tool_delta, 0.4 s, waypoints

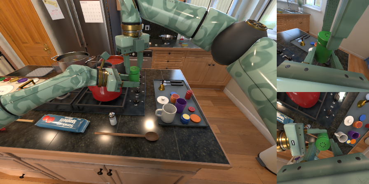R -18 187 383, 1 100 -1, 82 0 58, 46. L -17 249 383, 90 30 32, 34 0 -94, 45. Base. Head -10 39. Camera 504, 0 63 78, 100 0 0

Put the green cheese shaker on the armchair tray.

R501500500499501501512 L501500500501500500490 B500500500
